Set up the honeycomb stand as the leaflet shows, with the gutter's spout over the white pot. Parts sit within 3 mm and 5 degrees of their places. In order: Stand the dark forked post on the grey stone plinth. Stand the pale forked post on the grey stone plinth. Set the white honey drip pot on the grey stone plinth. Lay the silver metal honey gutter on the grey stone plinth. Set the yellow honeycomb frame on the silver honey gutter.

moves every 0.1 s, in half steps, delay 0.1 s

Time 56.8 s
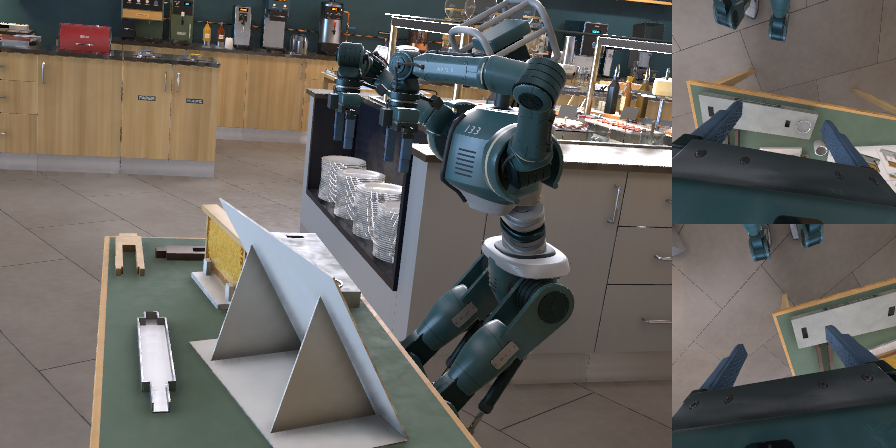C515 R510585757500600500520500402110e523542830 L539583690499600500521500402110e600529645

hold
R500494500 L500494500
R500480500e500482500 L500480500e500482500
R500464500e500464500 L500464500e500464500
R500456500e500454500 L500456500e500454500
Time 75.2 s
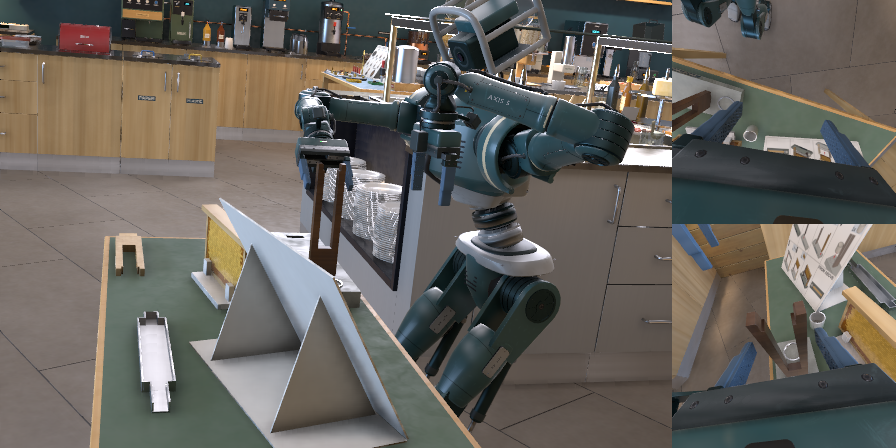C515 R504594670521552417403499475082e489567792 L551584622500600500534500406110e621547604

R491474540
R486462551506500501500e507476543
R484456554512500504500e510460539
R480448557523500506500
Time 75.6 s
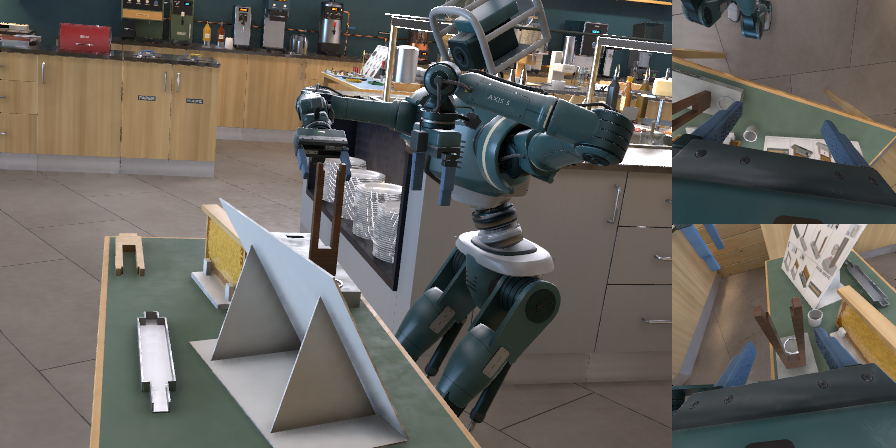C515 R501587679521555419403499475082e491563800 L551583622500600500534500406110e621547604

R480448559536500507500
R477446566546500510500
R473450574552500513500
R469456579555500514500
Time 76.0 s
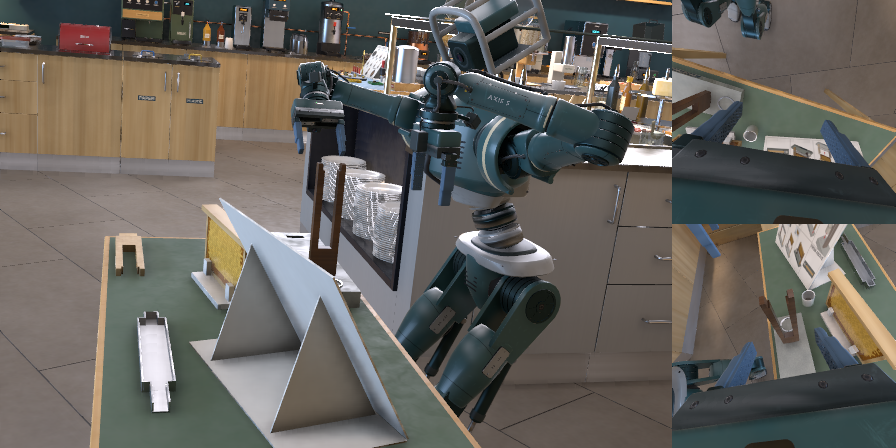C515 R497577692516575436403500475082e493549801 L551584622500600500534500406110e621547604

R467460583555500514500
R465462587555498514500
R466464588553498515500
R466466586551500514500e520448484
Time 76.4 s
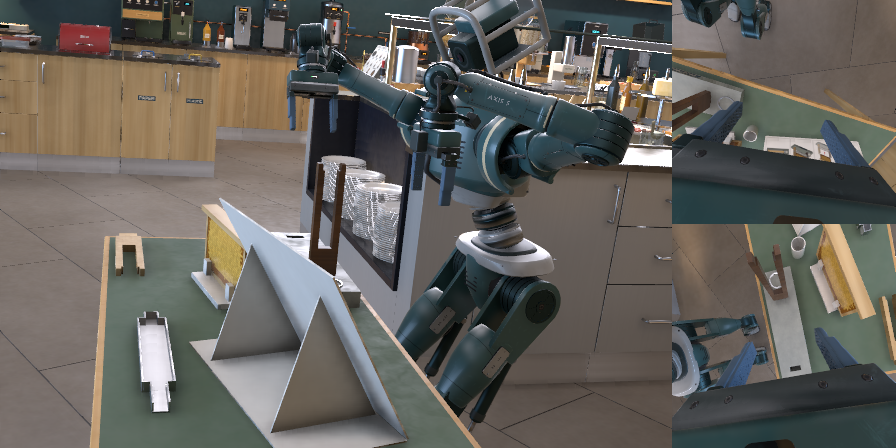C515 R490568710508595469403500474082e497537798 L551584622500600500534500406110e621547604

R469472576545500513500e519454485
R476480557536500510500
R484488537523500506500
R491494518514502503500
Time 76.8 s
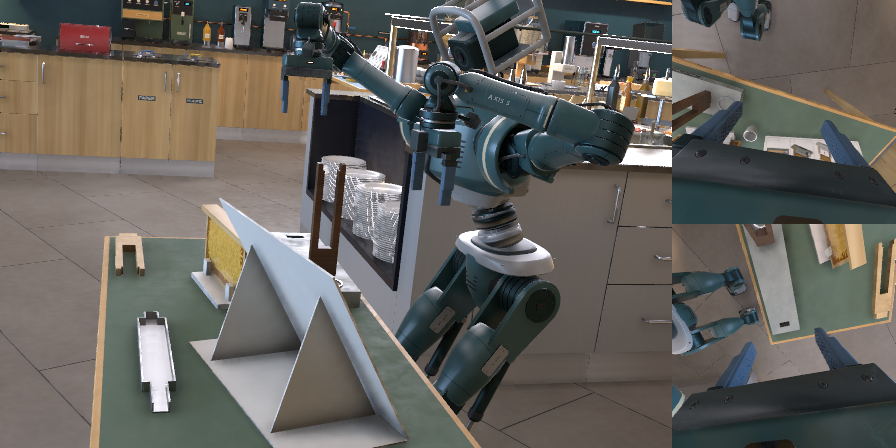C515 R485563724501600496403500474082e500530796 L551584622500600500534500406110e621546604

hold
hold
hold
B503501503
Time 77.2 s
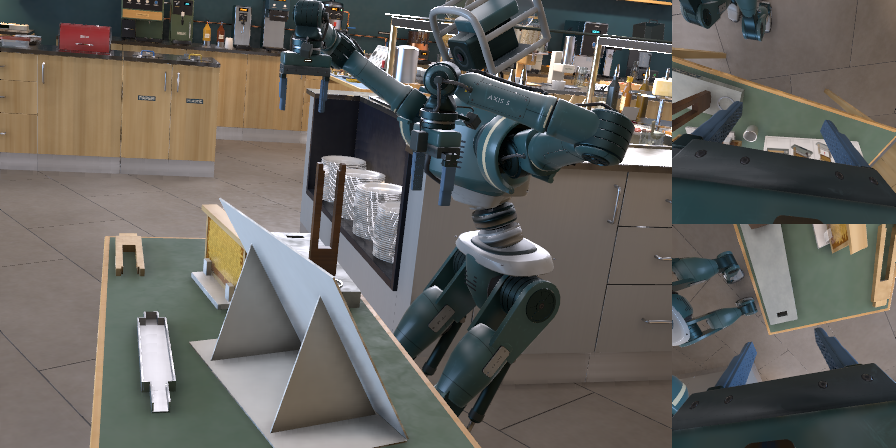C515 R484562725500600500403500475082e500530796 L551584622500600500534500406110e621547604

B513506513
B527512527
B540519539
B549523548
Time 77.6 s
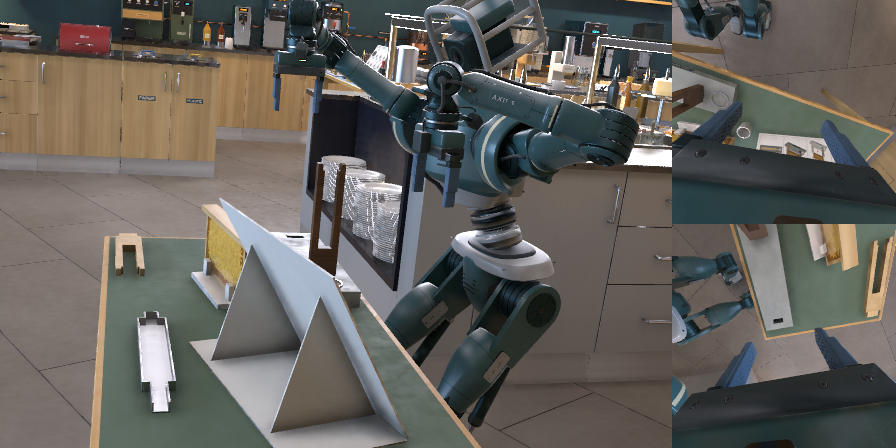C515 R478562711500600500405500468082e489530782 L551583612500600500541500409110e623547598

B554526552
B554526552
B548523547
B537518538
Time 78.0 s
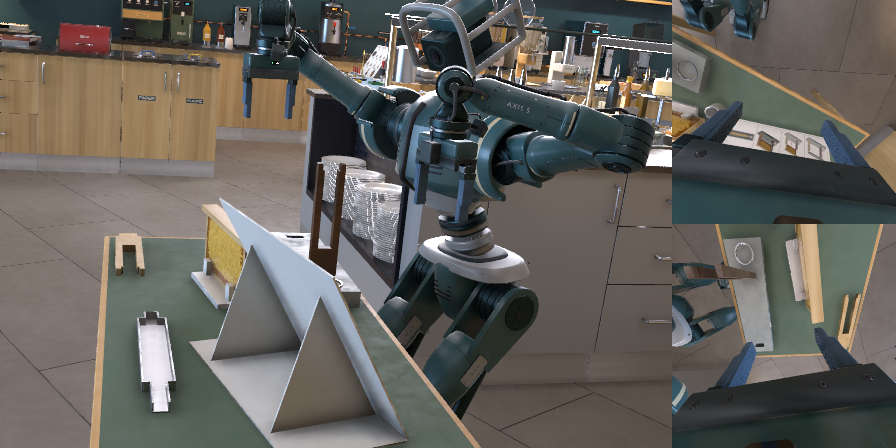C515 R466563675500600501411500455082e467530747 L553584588500600501553500416110e626547585

B525512526
hold
hold
hold
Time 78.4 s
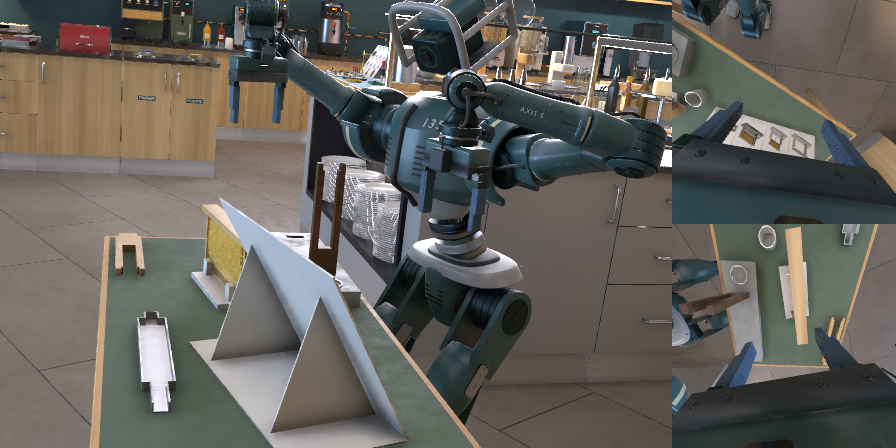C515 R464563664500600501413500451082e461530736 L555584581500600500557500418110e628547582

hold
hold
hold
hold
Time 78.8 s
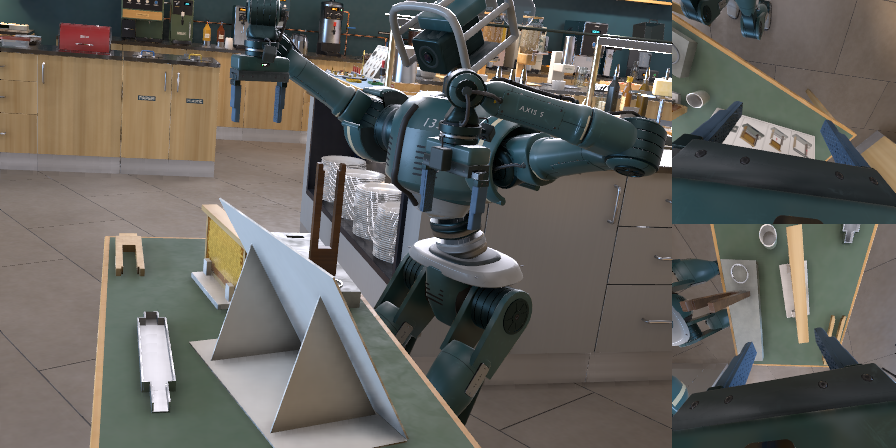C515 R464562665500600500413500451082e462530737 L555584582500600500557500418110e628547582

R490508507
R476518511503502501500
R457534522505504504500
R441548530508506504500
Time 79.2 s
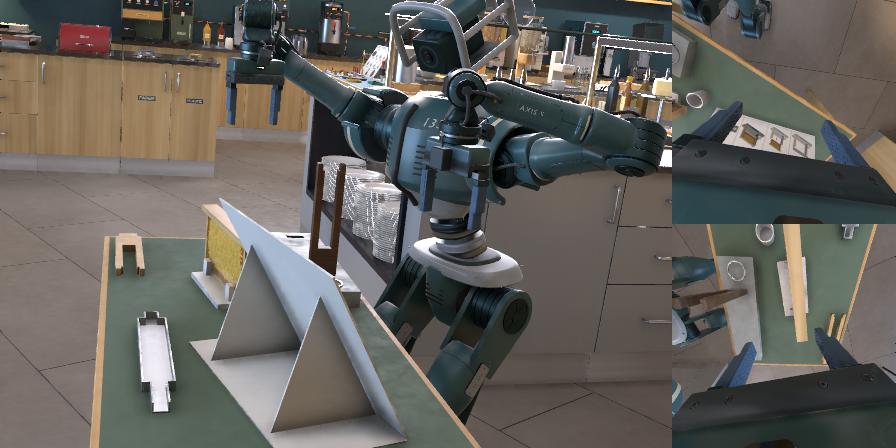C515 R459566667499600502412500452082e460532738 L555584582500600500557500418110e628547582

R428560537511506505500
R420562539511506505500
R419566540509508506500
R420566542509508506500
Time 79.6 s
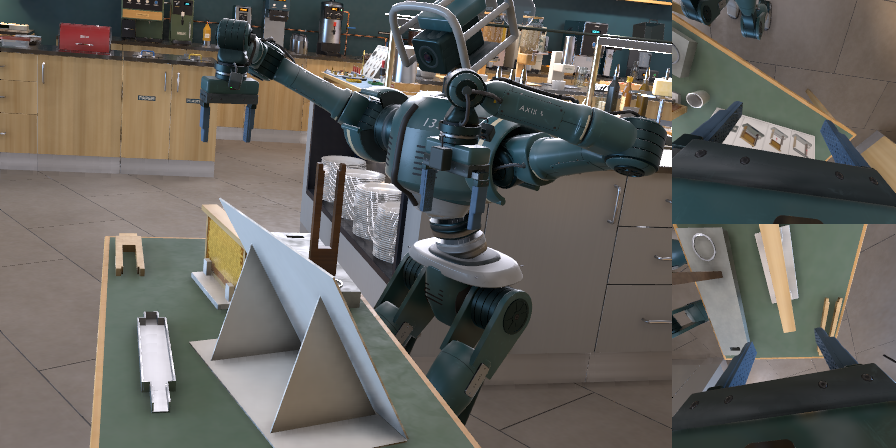C515 R443579675496600509410500456082e457539743 L555584582500600500557500418110e628547582

R420566542511506505500
R419566540511506505500e491524508
R420568539511508505500
R421568541512508507500
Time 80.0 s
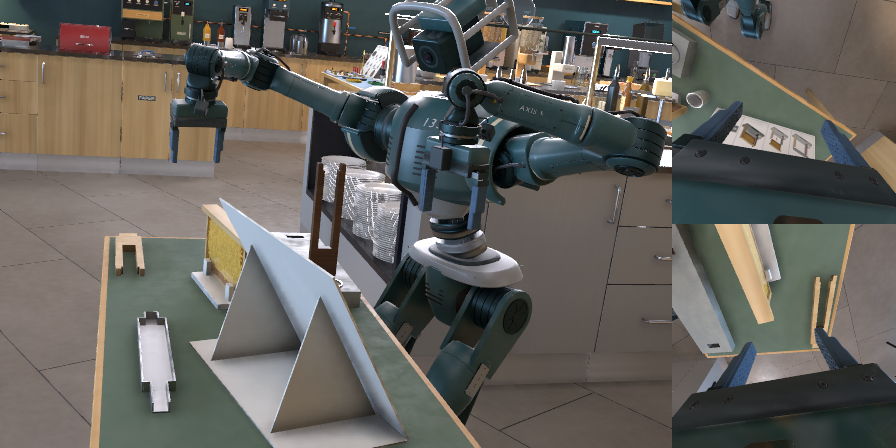C515 R427593683493598517408500461082e455544745 L555583582500600500557500418110e628546582

R421570541512506507500
R420568539511506505500
R424570537511508505500
R425572539511508505500
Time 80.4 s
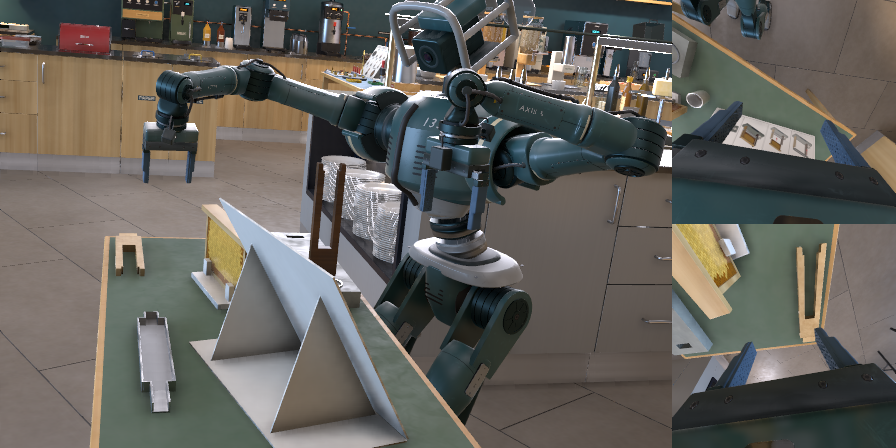C515 R410607692492596525406501466082e453551743 L555584582500600500557500418110e628547582

R426574538511506505500
R430576535511506505500
R438578530509506506500
R450578526508506504500
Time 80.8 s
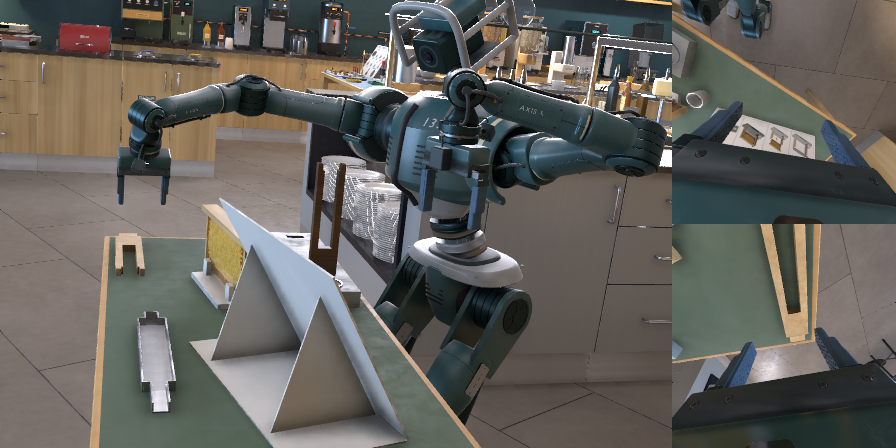C515 R396623699491594533404500471082e452561736 L555584582500600500557500418110e628547582

R466574521507504503500
R477564513
R488544508
R496528505
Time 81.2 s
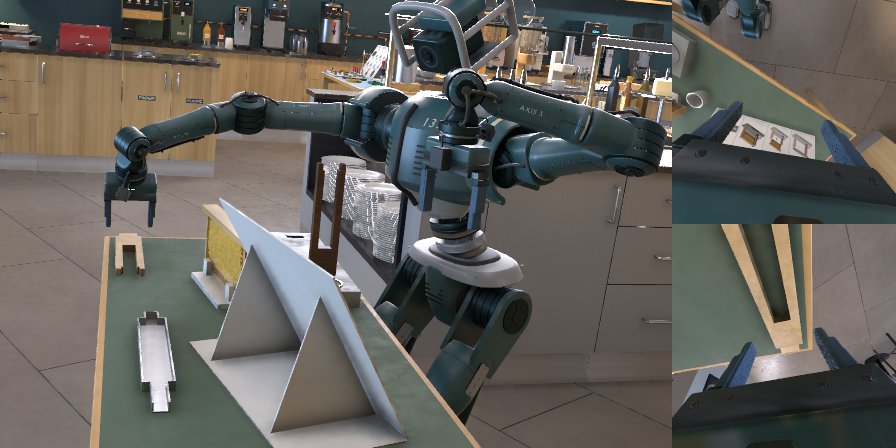C515 R391637703491593536404501473082e452569731 L555584582500600500557500418110e628546582

R498512501499500503500
R500506500
hold
hold
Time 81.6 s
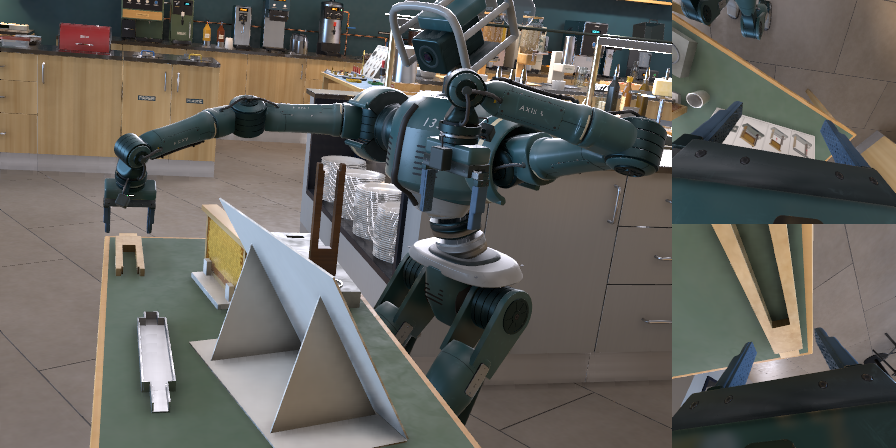C515 R391638703489593536404500473082e452570731 L555584582500600500557500418110e628546582

R500506500
R500514500
R501524502
R499530503500502500500
R498534504
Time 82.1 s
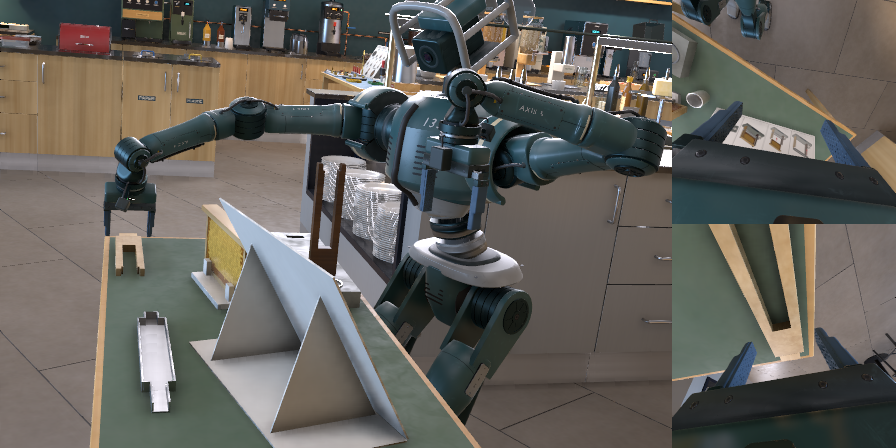C515 R391642703490593536404500473082e452572730 L555584582500600500557500418110e628546582

R499534503
R499526503
R501520502
hold
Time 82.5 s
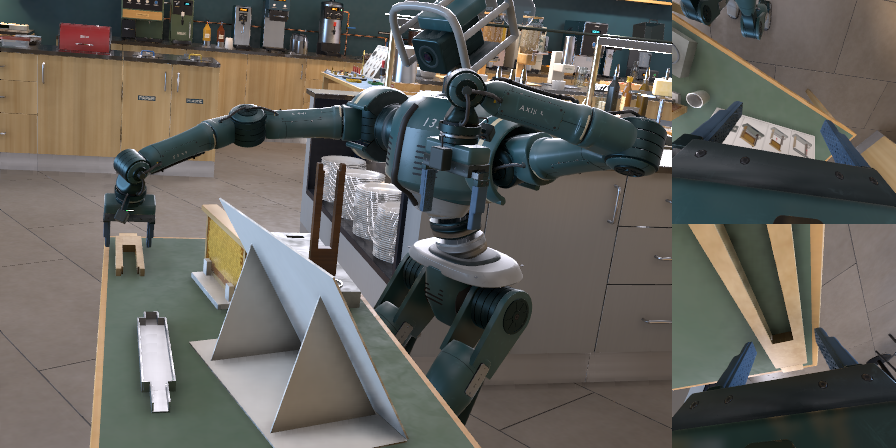C515 R390648704490593536403500474082e453576729 L555584582500600500557500418110e628546582

hold
hold
R498500501502502499460
R498500501502502499460
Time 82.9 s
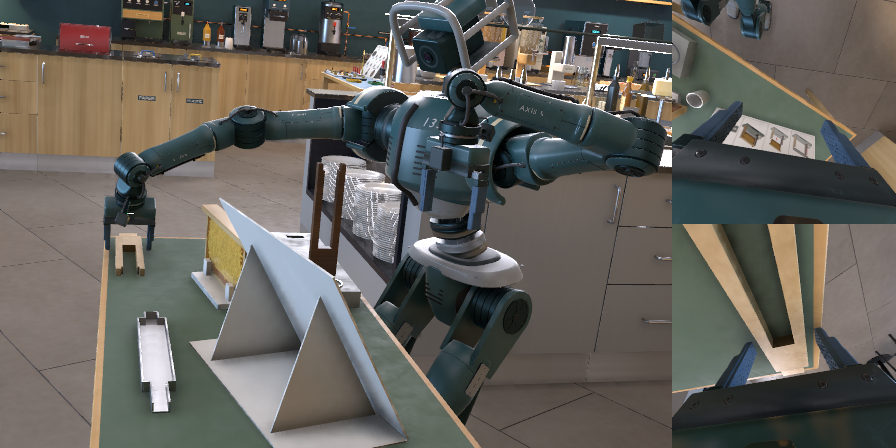C515 R390649704490593536403500474081e453576728 L555584582500600500557500418110e628546582

R502502499500500500460
R502500499500500500460
R500500500500500500460
R500500500500500500490
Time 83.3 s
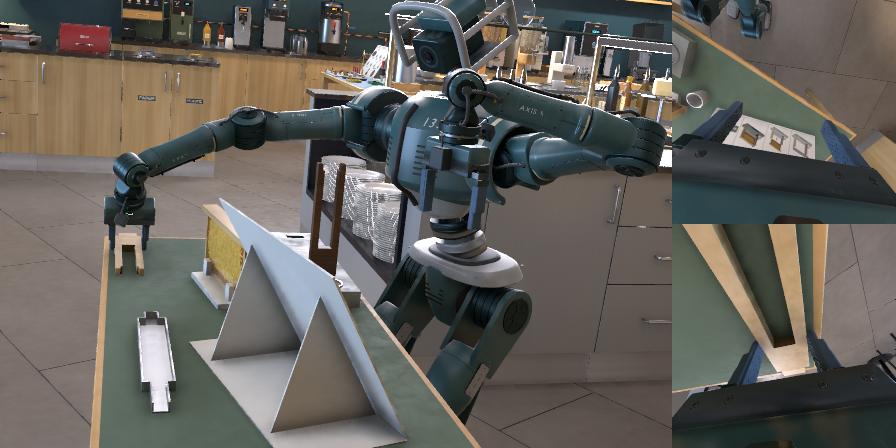C515 R390649704491593536403500475060e453576728 L555584582500600500557500418110e628546582

R500500500500500500490
R500500500500500500490
hold
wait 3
R500494500
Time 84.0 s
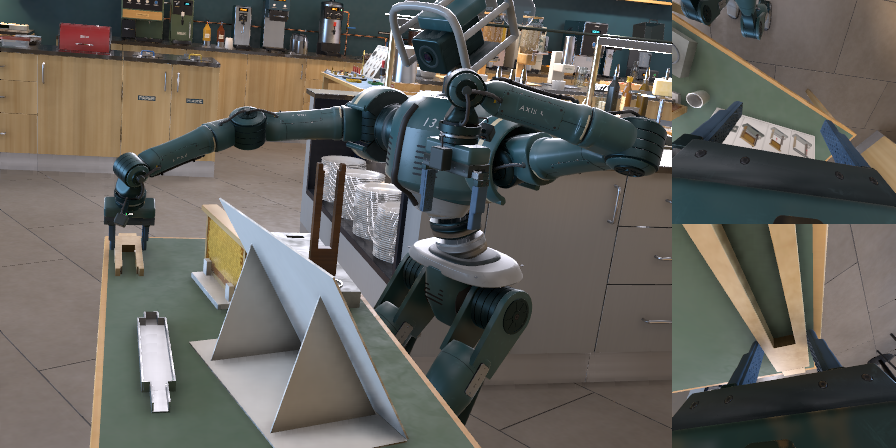C515 R390649704490593536403500475059e453576728 L555584582500600500557500418110e628546582

R500484500
R500466500
R503450501497500499500
R509430503491500497500
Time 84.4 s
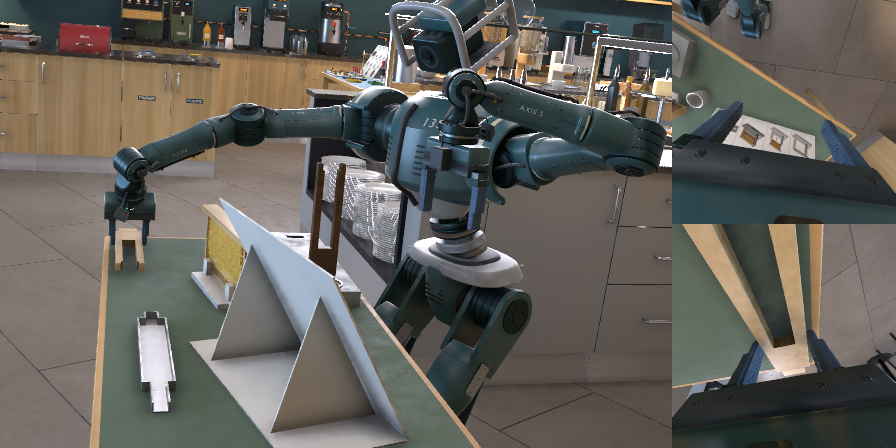C515 R391643704490593536403500474059e452572731 L555584582500600500557500418110e628546582

R521418505485500496500
R533412509481500493500e499436580
R548414514478500493500
R558418518478502493500
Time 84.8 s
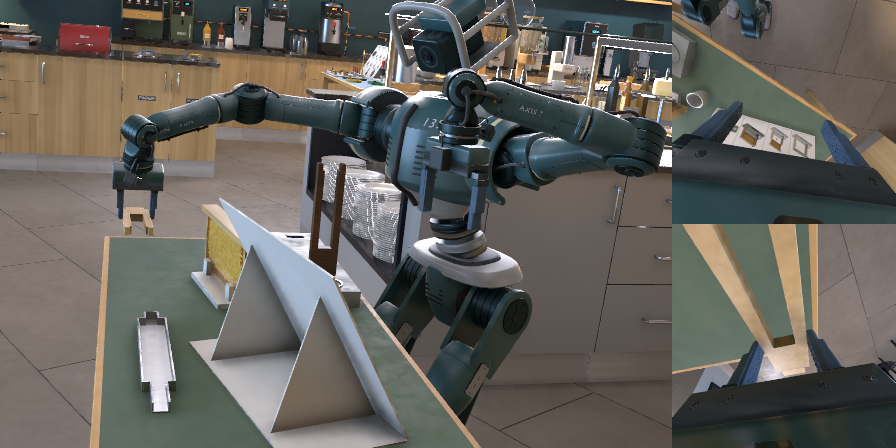C515 R397626706493597524403500474059e451560747 L555584582500600500557500418110e628547582

R568422522477502491500
R574428524477500491500
R578434527476500492500
R582438529476500492500
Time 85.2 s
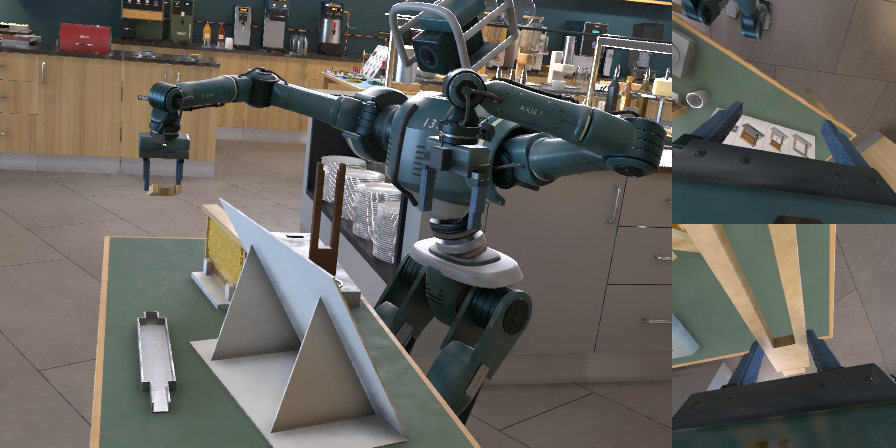C515 R411610711497600507403499474059e457555768 L555584582500600500557500418110e628547582

R585440529476500492500
R587442528477500491500
R588446530476500490500
R589448532474500491500
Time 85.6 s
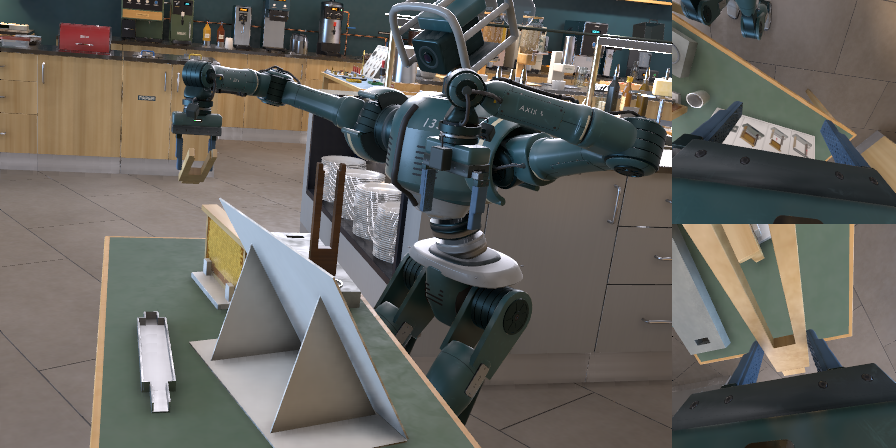C515 R429599717502600490403500474059e466557786 L555584582500600500557500418110e628547582

R589450532476500492500
R591450530477498491500
R589452532477498491500
R583458531478500493500
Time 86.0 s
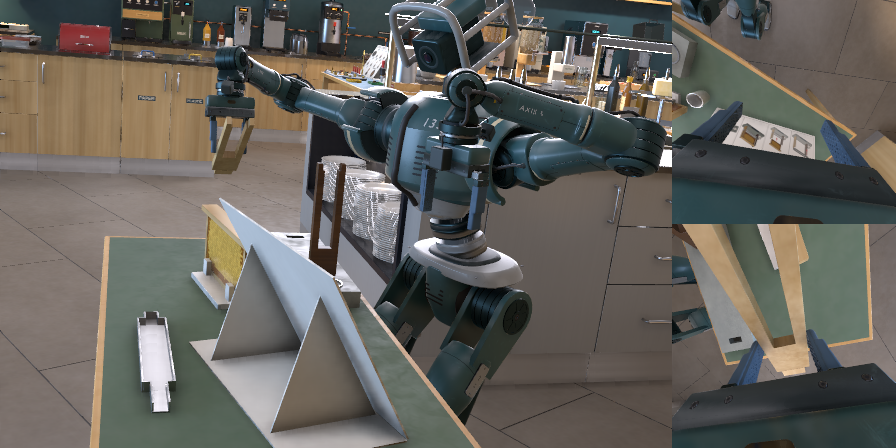C515 R448588724507596474404500473059e477564800 L555584582500600500557500418110e628547582

R576464526481500493500
R557472520486500493500
R538482513489500495500
R519490507
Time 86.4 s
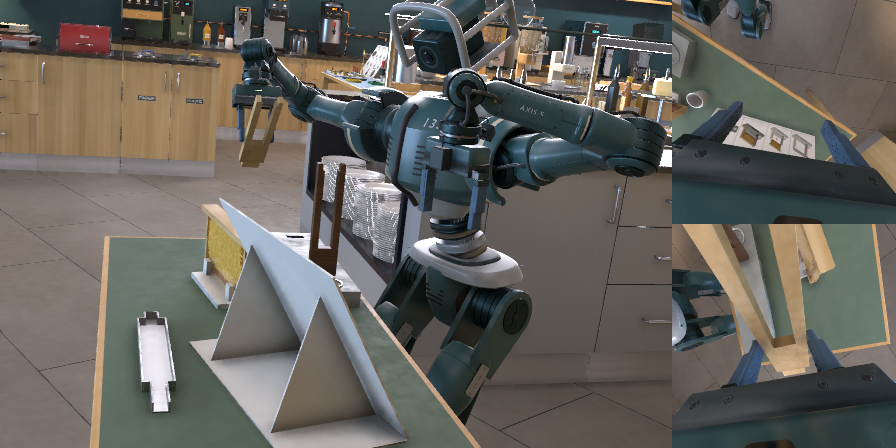C515 R460583729510592463404500474059e485569807 L555584582500600500557500418110e628547582

hold
hold
hold
B498500496
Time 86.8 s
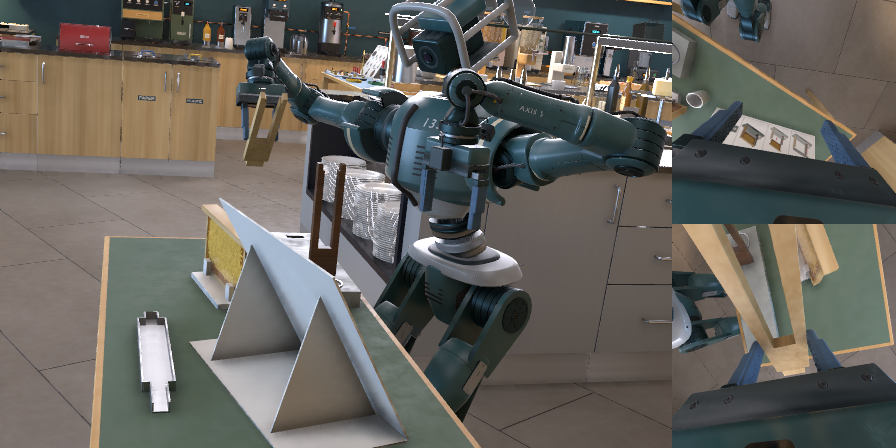C515 R461582729510592463404500474059e486569807 L555584582500600500557500418110e628547582

B496500486
B492501472
B488502457
B484503444
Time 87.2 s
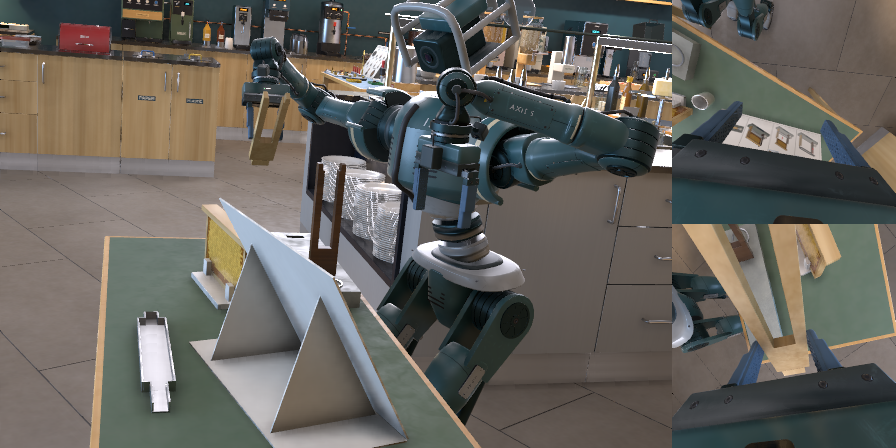C515 R465582738508592462402500481059e496569814 L549584584500600500551500414110e622547580

B482504433
B480504427
B479504424
B479504425
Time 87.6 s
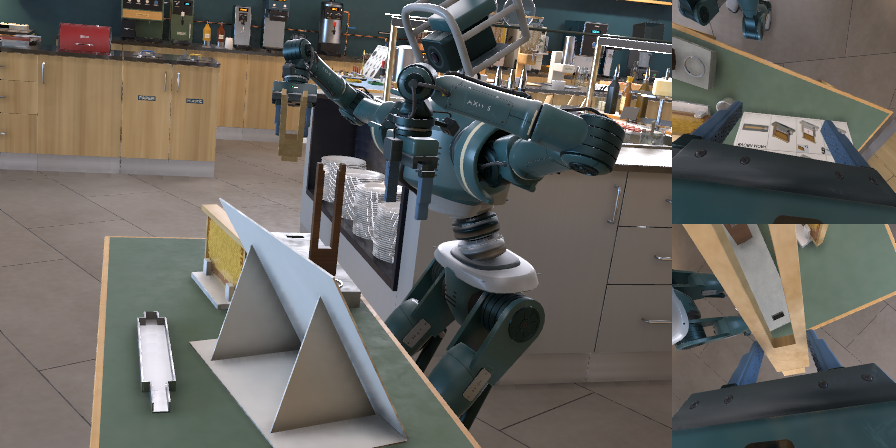C515 R482582762500592461400500501059e528569830 L533584595501600500533500405110e603547575

B480504429
B482504436
B485503446
B489502459
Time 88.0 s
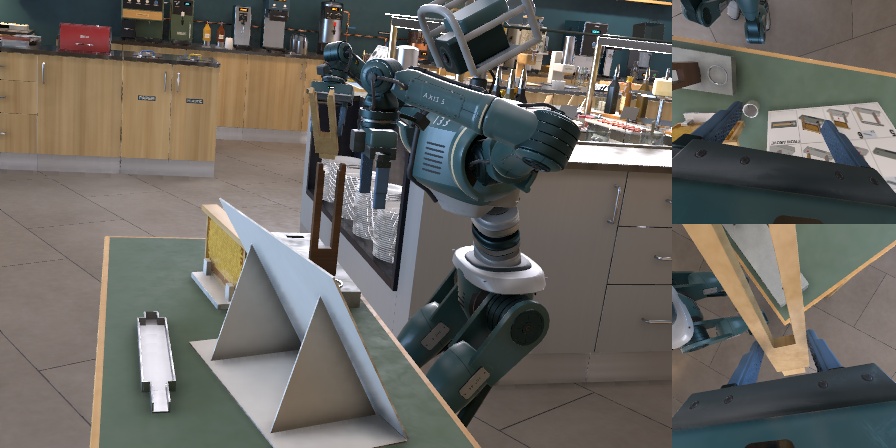C515 R503582780492592462402500520059e560569839 L521583607500600500514500401110e586546574

B493501474
B497501489
hold
hold
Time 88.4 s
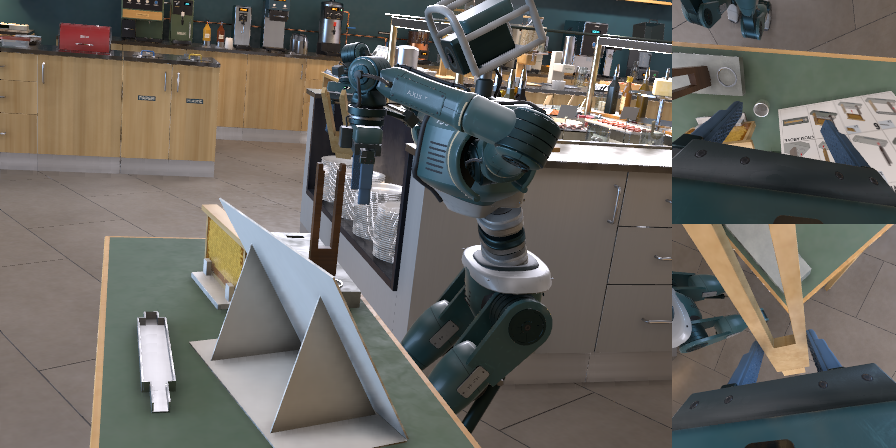C515 R508582784490592462403500525059e568569840 L518584610500600500510500400110e581547574

hold
hold
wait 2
R497490495496498501500
R493482486491494501500
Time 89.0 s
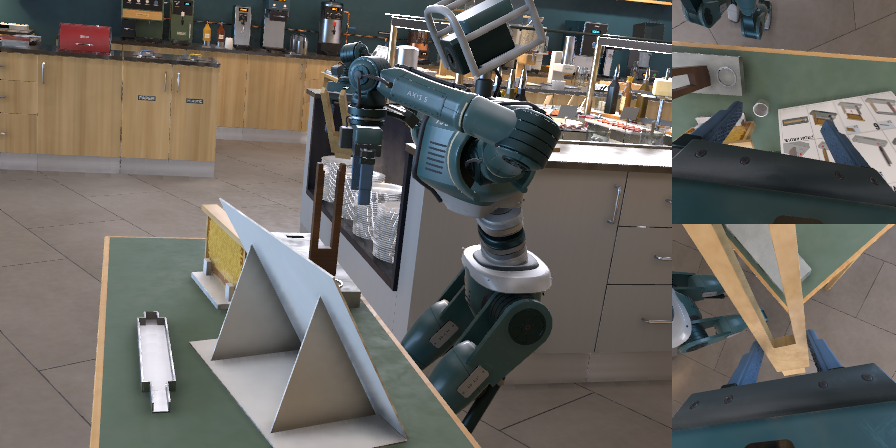C515 R508582784491592462403500524059e568569840 L518584610500600500510500400110e582547574

R484478470485490503500
R476482454479486505500
R467498438475484505500
R462516429472484505500
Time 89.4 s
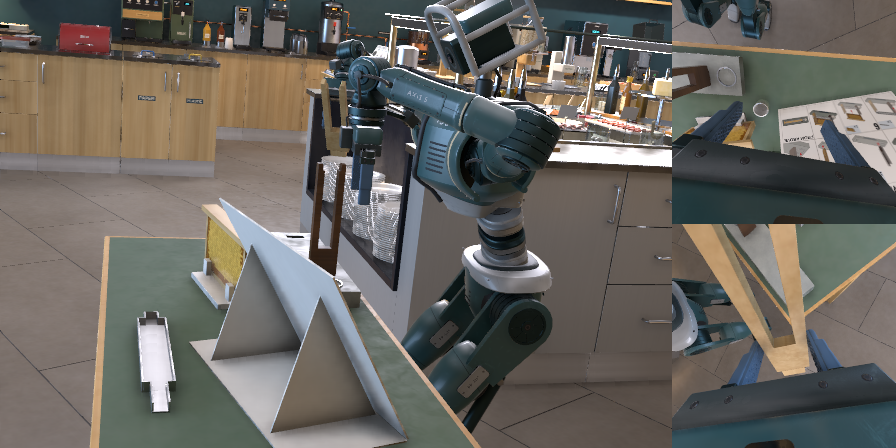C515 R504578777492587451401500516059e563566840 L518584610500600500510500400110e582547574

R461532428469482504500
R462542429468480502500
R464548433469482501500
R465552434469482501500
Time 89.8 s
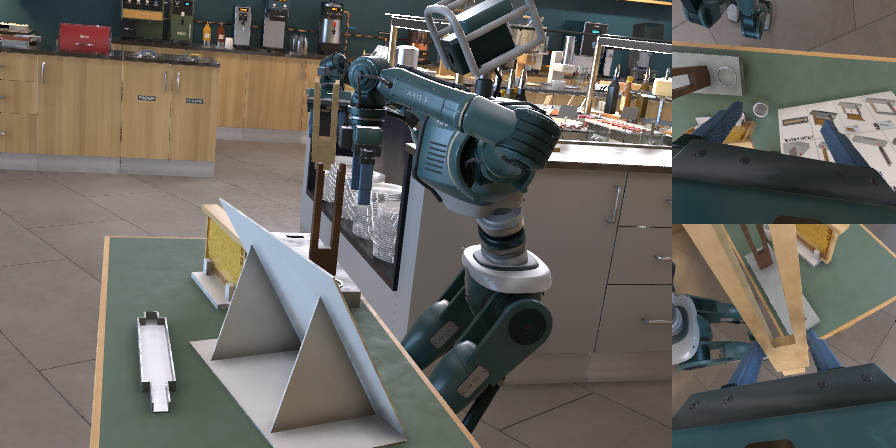C515 R496585762499574433400501502059e556565838 L518584610500600500510500400110e582547574

R467556438468482500500
R470560441470482499500
R473564446470482499500
R476566451471482496500e439512474
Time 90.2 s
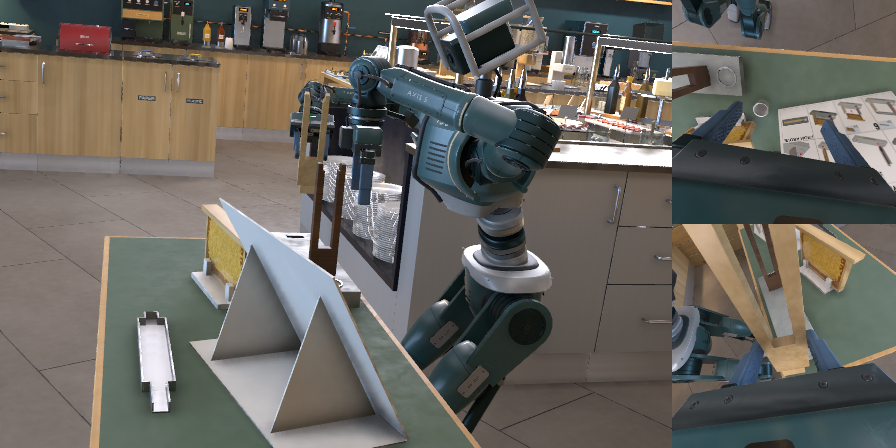C515 R489597749510558419401500489059e545566835 L518584610500600500510500400110e582547574

R480566460472484495500e438516472
R483560468476486497500
R491548480482490498500
R497532488489492498500
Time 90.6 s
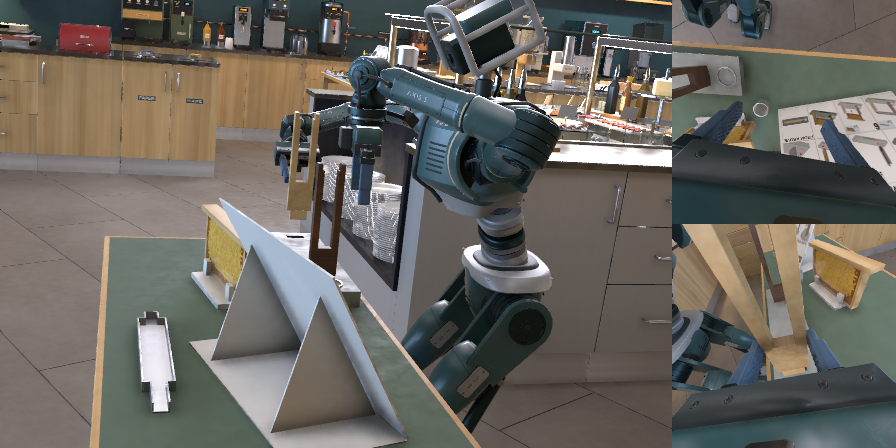C515 R486610741521541411403500477059e534570830 L518584610500600500510500400110e582547574

R499514496494496499500
hold
hold
R500500500
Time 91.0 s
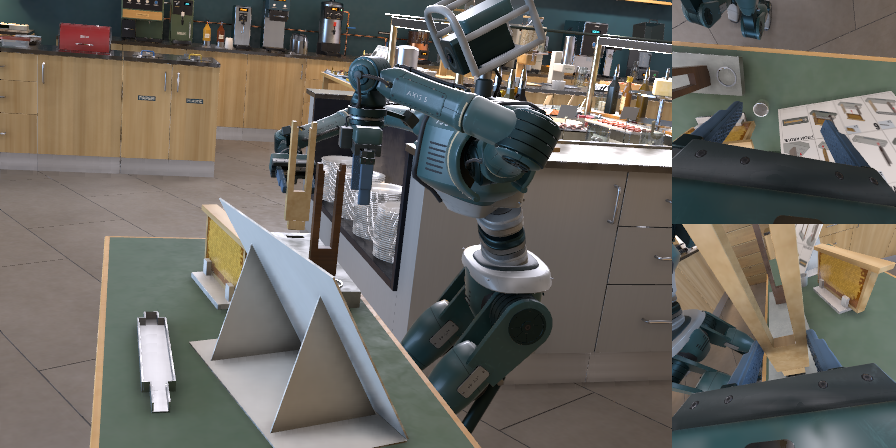C515 R485613740524537410403500474059e533571829 L518584610500600500510500400110e582547574

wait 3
R502506496
R503514493
R504520495
R502520499
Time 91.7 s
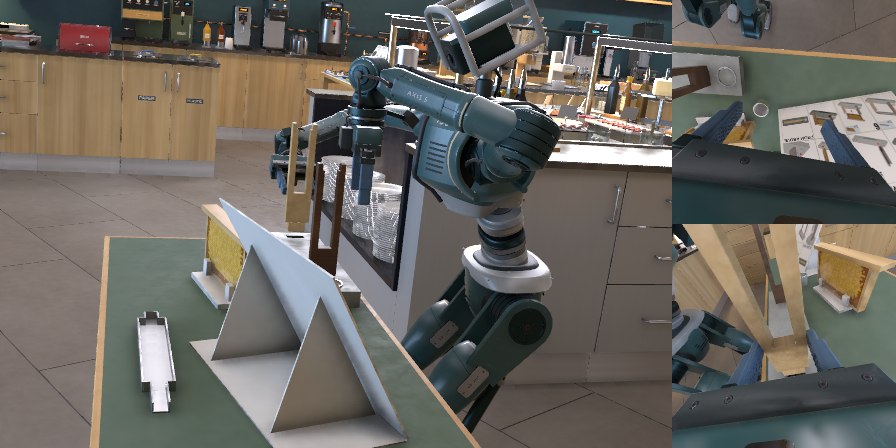C515 R486615739524537410403500474059e532572828 L518584610500600500510500400110e582547574

R500520500
R500520500502500499500
R500522500
R500524500
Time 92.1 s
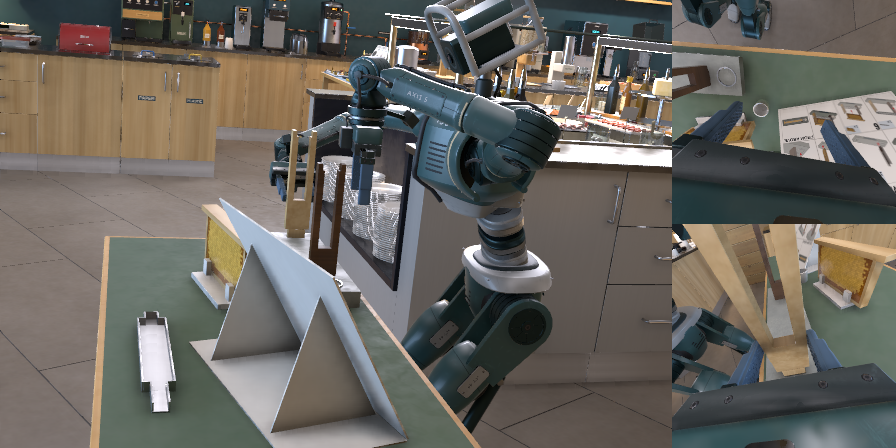C515 R486619739524538411403500474059e532574828 L518584610500600500510500400110e582547574

R500524500
R500522500
R500514500
hold
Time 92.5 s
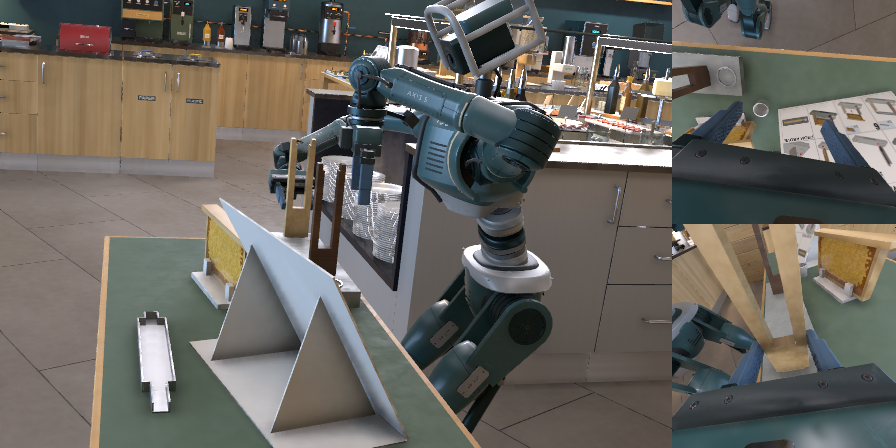C515 R486624739524538410403500474059e531575827 L518583610500600500510500400110e582547574

hold
R500506500500500500522 L491512504499506503489
L480526506500512507466
L466548511501520512500
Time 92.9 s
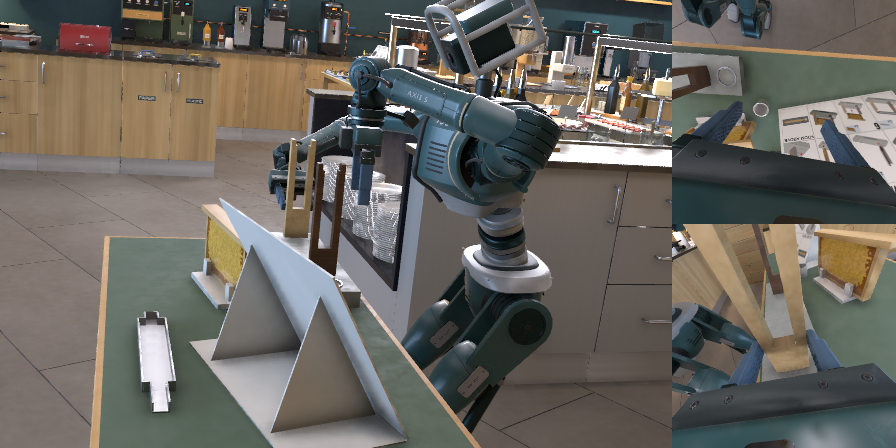C515 R486624739524537410403500474066e531576827 L517585610499600500507500400105e581547574

R500498500 L455566516501528519500
R499494506 L445582523501536523500
R497488514 L439592524504540524500
R493484529 L440596526507540524500
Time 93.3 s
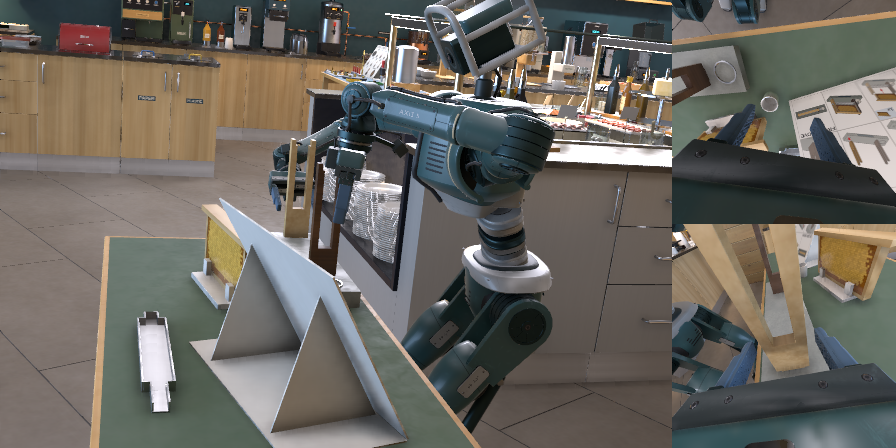C515 R486624739524537410403500474081e531575827 L507599614486599502486500401076e578549574

R489480541 L444596524508540526500
R486474551506500501500 L451598524508540526500
R489468551511500502500 L456598520510538525500
R495460542523500506500 L468588517511530519500
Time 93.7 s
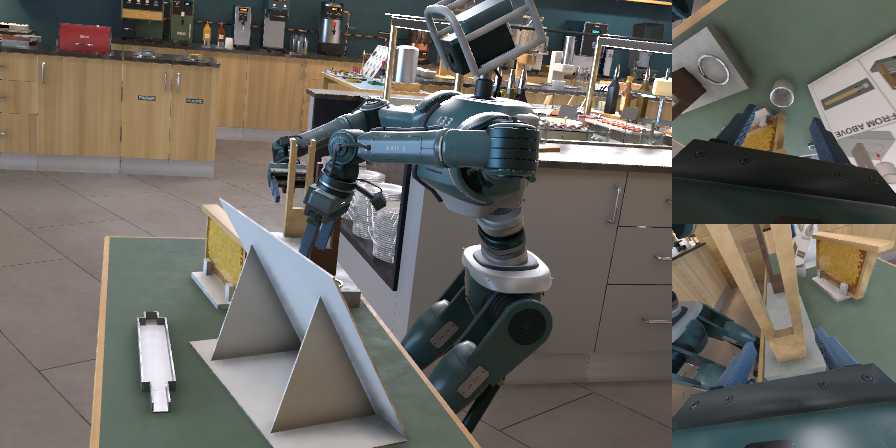C515 R483619748523540411403500474081e535573830 L495620619472595513458500409076e573553574

R501456531533498509500e521460513 L476576511507522514500e478518500
R510450522542498512500 L486552507504514509500
R515448519549498512500 L492534503
R520446518552500513500 L497514502501502502500
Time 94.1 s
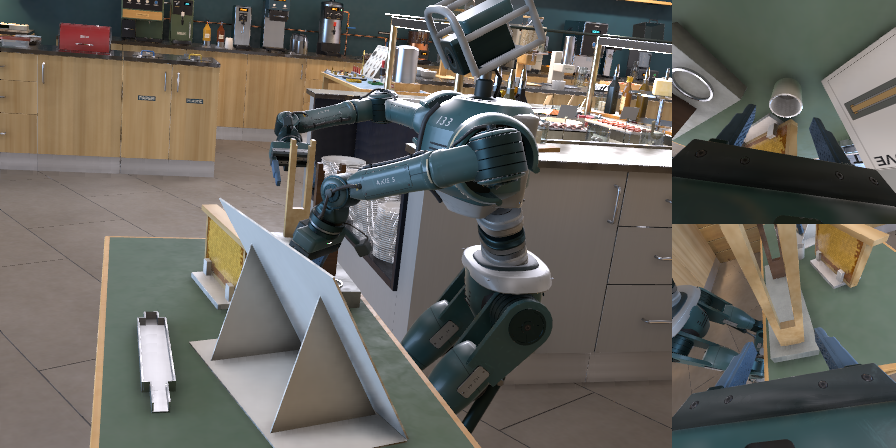C515 R484610755520562425403500474081e539565832 L491634621466592522445500416076e569555574

R521448517552500513500
R523448520552500513500
R525446522552500513500
R526446524552498513500
